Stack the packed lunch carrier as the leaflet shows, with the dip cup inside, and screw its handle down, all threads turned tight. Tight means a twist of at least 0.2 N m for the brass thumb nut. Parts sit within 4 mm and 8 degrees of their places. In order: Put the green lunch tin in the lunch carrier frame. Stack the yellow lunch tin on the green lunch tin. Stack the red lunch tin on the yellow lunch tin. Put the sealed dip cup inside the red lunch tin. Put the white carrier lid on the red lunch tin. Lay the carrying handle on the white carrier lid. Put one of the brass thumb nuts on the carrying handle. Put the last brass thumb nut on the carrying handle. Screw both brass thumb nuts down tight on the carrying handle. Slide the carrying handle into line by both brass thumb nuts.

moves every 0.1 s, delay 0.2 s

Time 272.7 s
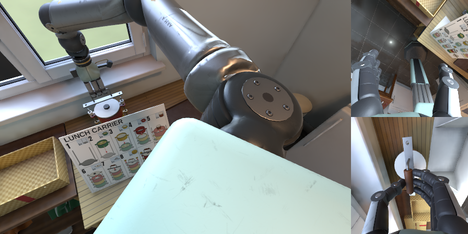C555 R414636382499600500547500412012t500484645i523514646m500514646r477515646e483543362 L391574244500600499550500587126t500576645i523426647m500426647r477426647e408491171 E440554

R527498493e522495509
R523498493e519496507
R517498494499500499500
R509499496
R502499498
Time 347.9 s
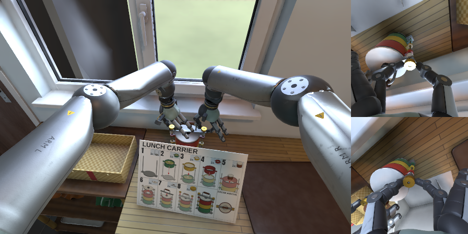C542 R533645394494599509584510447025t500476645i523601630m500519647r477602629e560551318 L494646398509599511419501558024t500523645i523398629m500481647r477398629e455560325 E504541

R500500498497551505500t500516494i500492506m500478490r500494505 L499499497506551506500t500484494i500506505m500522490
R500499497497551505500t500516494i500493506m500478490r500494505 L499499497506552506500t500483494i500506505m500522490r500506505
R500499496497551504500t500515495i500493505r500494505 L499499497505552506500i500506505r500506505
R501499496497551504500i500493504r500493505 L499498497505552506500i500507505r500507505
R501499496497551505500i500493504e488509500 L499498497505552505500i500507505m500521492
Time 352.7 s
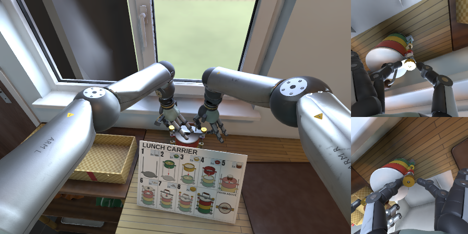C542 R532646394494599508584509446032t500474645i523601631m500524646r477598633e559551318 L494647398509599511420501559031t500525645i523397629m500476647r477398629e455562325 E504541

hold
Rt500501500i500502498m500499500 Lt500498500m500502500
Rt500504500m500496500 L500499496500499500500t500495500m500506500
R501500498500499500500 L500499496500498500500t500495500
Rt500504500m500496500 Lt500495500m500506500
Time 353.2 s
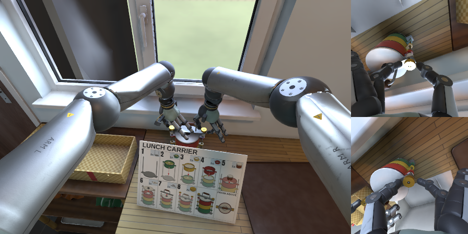C542 R532646394494599508584509446031t500474645i523600632m500524646r477602629e559551318 L494647398509599511419501559030t500525645i523397629m500477647r477398629e455562325 E504541

Rt500499500m500496500 L499499496t500500499m500506500
R500499497500501500500m500496500 L499499496500501500500t500494498i500501501m500509497r500501501
R501499497500503500500m500499500 L499499496500503500500t500488496i500504503m500517493r500505504
R500499498499520502500t500506499i500502498m500493498r500499501 L499499497502520502500t500482493i500507506m500524488r500506505
R500499498498541504500t500513497i500499501m500484494r500496504 L499499497504540504500i500506505m500523489r500506505
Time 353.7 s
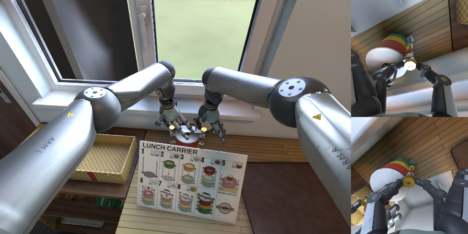C542 R533646394494599508584509446025t500476645i523600632m500519647r477602629e559552318 L494647397509599511419501559023t500523645i523398630m500482647r477398630e455562325 E504541

R499499496497551504500t500517494i500496503m500477489r500494505 L499498496505550505500t500482493i500506505r500506505
R499499496497552504500i500494505r500494505 L499498496506552506500i500506505r500507505
R499499496497551505500t500515495i500493505m500476490r500494505 L499498497506551506500t500483494i500507505r500507505
R499499496497552505500t500515495i500493505m500476490r500494505 L499498497505551506500i500505503r500507504e503489501
R499499497497552505500r500493505e489508500 L499498497505551506500i500503502r500507504
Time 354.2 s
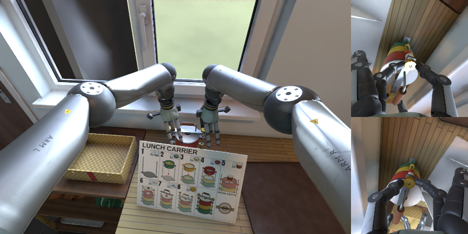C542 R533646394494599508519509402021t500479644i523595636m500518646r477597634e558556318 L494647397509599511485491598020t500522645i523407637m500484646r477408637e453558325 E504541

R499499497497551504500i500495503r500494504 L499498497506551505500i500503502m500522491r500507504
R499499497497551504500e491502500 L500498498506551505500t500481493i500504503m500521491r500507504
R499499496498549504500i500496502m500475489r500496503 L500498498505549505500i500503502r500506503e506500500
R500499496499531503500t500514495i500496502r500495503 L500498497503531503500i500501500
R500499496499512502500i500496502r500497502 L501499497502512501500i500498499r500503501
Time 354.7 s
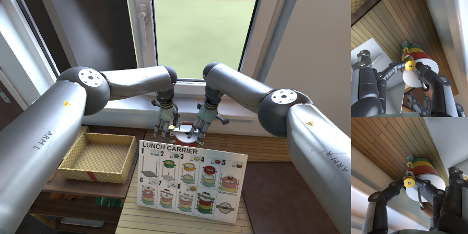C542 R532645395494599508429501429020t500480644i523587641m500518646r477589640e556558318 L494646397510599510574486566021t500523645i523413641m500484646r477418643e452550325 E504541

R500499496500502500500i500496502r500500499
R500499496i500496502r500500499
Ri500496502r500499500 L500499497
Rt500511496i500498501m500480492r500497502 Lt500485494m500518493
Rt500504499i500501500m500492498r500499501 Lt500494498i500499500m500507498
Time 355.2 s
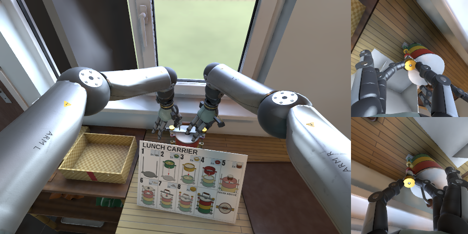C542 R532646395494599508417499445020t500480644i523581644m500518646r477585642e556559318 L493647397510599511586486550021t500522645i523413641m500484646r477422645e452550325 E504541

R500499496500497500500t500499500i500502499m500500501r500501500 L500499497500496499500t500501500i500501500m500500501
R500499496501480499500m500501500 L500499497498479497500m500499500
R500499496503460497500t500499500 L500499497496460495500t500501500i500501501
R501499496504451495500m500501499 L500500498495451495500t500501500i500502502m500500499
R501499496503449495500t500498499m500502499 L499500498495449494500t500503500i500501501m500498499r500498499
R501499497503448496500t500497500m500503500 L500500497495449494500t500504499i500499499m500496499
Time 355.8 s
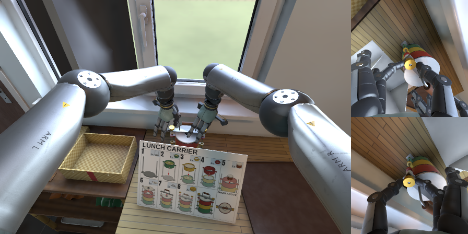C542 R532646395493599508430501428024t500477645i523581644m500520647r477586642e557558318 L494647397510599511573485567024t500524645i523414642m500481647r477422645e451552325 E504541

R500499497503448496500m500502500 L498499497495449494500t500503500
R501499497503448495500t500498500i500502499r500501499e496496501 L500499497494449494500t500501500i500497498m500498500r500498499
R501499497504448495500t500499500i500511493m500502500r500508494e497501499 L499499497494449495500t500499500i500494496m500499501r500489494
R501499498504448496500i500514492r500510493e498505500 L500499497495449495500i500488492m500499501r500483490
R501499498503450496500i500513491r500512491 L500499497495452495500i500484488r500484490
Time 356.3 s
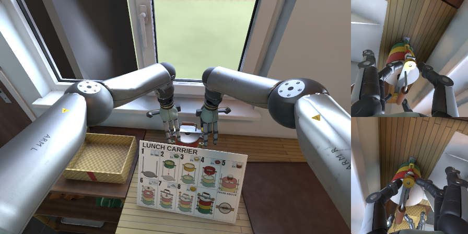C542 R533646394494599508531510405029t500475645i523582643m500522646r477586642e559552318 L494647397510599511475492596032t500527645i523416643m500478646r477420644e452558325 E504541

R500500497502468497500i500511492r500510492e495504499 L499500496497469496500r500488491e507505498
R500498497501488499500i500508494r500507494 L499499496499488499500i500492494r500492494e504499499
Rr500505496 L498499496500498500500i500493494e505501499
Ri500502498 Li500496496r500497498e506503499
Li500497497
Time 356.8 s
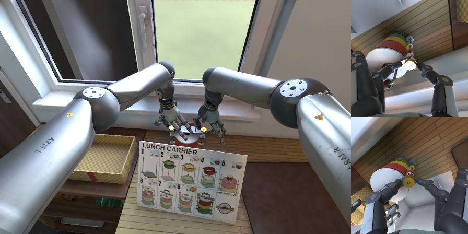C542 R533646394494599509584510447032t500474645i523600631m500524647r477600631e560552318 L494647397509599510420501560032t500526645i523402633m500477647r477400632e455561325 E504541

Ri500502498
Ri500503497 Lr500499499
hold
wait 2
R499500498t500502500i500502498m500497500 L499499497500499500500t500496500m500503500
R499500498500499500500t500504500m500495500 L498499497500498500500t500494500m500505500
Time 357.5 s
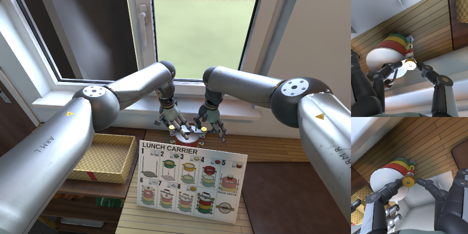C542 R533646394494599509584510447032t500474645i523600631m500524647r477603629e560552318 L494647397509599511420501560032t500526645i523397629m500477647r477399630e455561325 E504541

Lm500505500
Rt500504500i500503497m500495500 L498499496500500500500t500494500m500505500
Rt500504500m500498500 L499499496t500497499m500504499r500499499
R500499497500505500500t500501500m500496499 L499499496501504500500t500491497i500504504m500513495r500501501
R500499497499523501500t500507498i500501499m500487495r500496503 L500499496502522502500t500486494i500506505m500522490r500504504
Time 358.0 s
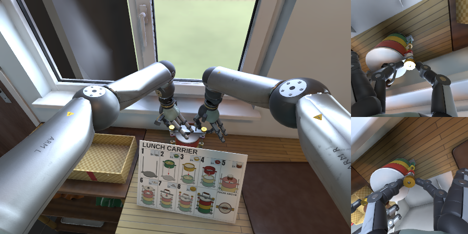C542 R532646395494599509585510448024t500478645i523599632m500520647r477603629e559552318 L494646398509599511419501559024t500522646i523397629m500480647r477399630e455561325 E504541

R500499497498541503500t500513495i500498502m500478491r500494505 L499499496504541505500t500484493i500506505m500524489r500507506
R500499497497549505500t500515494i500495504m500476489r500494505 L499499496505550506500t500483493i500506505r500508506
R500499497497551505500t500515494i500494504m500476489r500494505 L499499496505551506500i500506505m500523491r500507505
R500499496497552504500i500494504m500476490r500494505 L499498497505551505500i500507505m500522491r500506504
R500499496497551504500i500494504r500493505 L499498496505550505500i500506504r500506504
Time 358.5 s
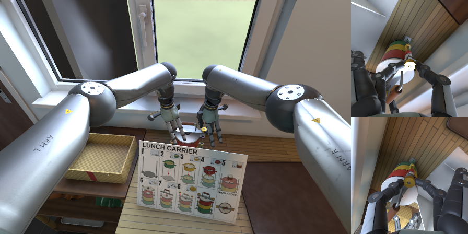C542 R532646395494599508538510408021t500479644i523595635m500518646r477597634e558555318 L494647397509599510469493595020t500521645i523404635m500483645r477406637e453558325 E504541

R500499496497551505500i500493504r500493504e491506500 L499498496506551505500r500507504
R500498496497551505500i500493504r500493504e495500500 L499498497506550506500i500505503
R500499496497550504500i500494503r500493504e493502500 L499499497506550506500
R500499495497547504500i500494503r500493504e492505501 L499499497505547505500i500505503m500521492r500504502
R500499495498530503500i500495503r500493504 L499499497503529503500
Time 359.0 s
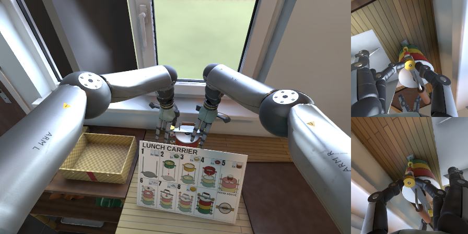C542 R532646395493599508445503417020t500480644i523585642m500518646r477587640e556558318 L494647397509599511560486579020t500521645i523412641m500483645r477415642e451552325 E504541

R500499495500511501500i500495502 L499499497501510501500i500503501r500504502
R500499495 L499500497
Li500502501m500522490r500503501
Rt500511496m500482493 Lt500488496i500502501m500517493
Rt500504499m500494498 Lt500497499i500501500m500506498r500499500
